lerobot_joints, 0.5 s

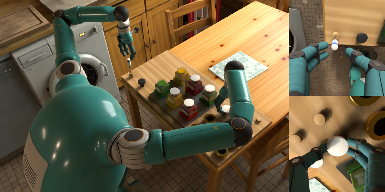R joints 111 61 -72 84 92 -89 -101, 600 -202 789, 0 0 -100, -85 53 0, 38, tips 0 -27 145, 12 27 146, -12 27 146. L joints 130 99 -81 122 -69 94 -38, 422 304 909, -1 1 -100, 0 -100 -1, 34, tips 0 26 145, 12 -25 147, -12 -25 147. Torso joints 319. Base. Camera -91 -668 1747, 35 60 -73, 79 -60 -11
{"right_j1.pos": 110.5, "right_j2.pos": 61.4, "right_j3.pos": -71.8, "right_j4.pos": 83.8, "right_j5.pos": 91.7, "right_j6.pos": -89.3, "right_j7.pos": -100.8, "right_grip.pos": 30, "right_thumb_x.pos": 0.0, "right_thumb_y.pos": -27.4, "right_thumb_z.pos": 145.1, "right_index_x.pos": 11.5, "right_index_y.pos": 27.5, "right_index_z.pos": 146.3, "right_middle_x.pos": -11.5, "right_middle_y.pos": 27.1, "right_middle_z.pos": 146.2, "left_j1.pos": 129.9, "left_j2.pos": 99.2, "left_j3.pos": -80.9, "left_j4.pos": 122.1, "left_j5.pos": -69.4, "left_j6.pos": 93.9, "left_j7.pos": -38.0, "left_grip.pos": 27, "left_thumb_x.pos": 0.0, "left_thumb_y.pos": 25.9, "left_thumb_z.pos": 145.3, "left_index_x.pos": 11.5, "left_index_y.pos": -25.2, "left_index_z.pos": 146.9, "left_middle_x.pos": -11.5, "left_middle_y.pos": -25.2, "left_middle_z.pos": 147.0, "t1.pos": 319.1, "forward.pos": 0.0, "left.pos": 0.0, "turn_left.pos": 0.0}

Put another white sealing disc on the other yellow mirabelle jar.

{"right_j1.pos": 119.5, "right_j2.pos": 58.4, "right_j3.pos": -70.4, "right_j4.pos": 81.0, "right_j5.pos": 96.1, "right_j6.pos": -97.3, "right_j7.pos": -98.1, "right_grip.pos": 17, "right_thumb_x.pos": 0.0, "right_thumb_y.pos": -17.5, "right_thumb_z.pos": 142.5, "right_index_x.pos": 11.5, "right_index_y.pos": 18.5, "right_index_z.pos": 144.3, "right_middle_x.pos": -11.5, "right_middle_y.pos": 19.3, "right_middle_z.pos": 144.3, "left_j1.pos": 131.7, "left_j2.pos": 99.2, "left_j3.pos": -83.1, "left_j4.pos": 122.2, "left_j5.pos": -69.3, "left_j6.pos": 93.5, "left_j7.pos": -38.0, "left_grip.pos": 27, "left_thumb_x.pos": 0.0, "left_thumb_y.pos": 26.2, "left_thumb_z.pos": 145.4, "left_index_x.pos": 11.5, "left_index_y.pos": -25.1, "left_index_z.pos": 147.0, "left_middle_x.pos": -11.5, "left_middle_y.pos": -25.1, "left_middle_z.pos": 147.1, "t1.pos": 319.5, "forward.pos": -0.2, "left.pos": 0.1, "turn_left.pos": 0.0}
